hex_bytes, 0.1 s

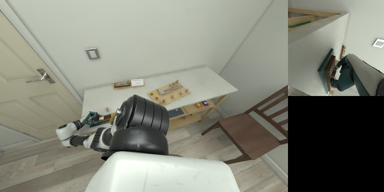R -343 690 357, 83 51 23, -27 0 96, 17, tips 14 24 124, 15 69 125, 7 43 75, -10 41 66, -21 39 60. Base. Head -85 49. Camera 720, 0 76 65, 100 -1 0

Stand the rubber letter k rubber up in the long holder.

800800800800800800FC87FF8287F18087D97FA8017F67EB8028067EE8008007ED800800800800800
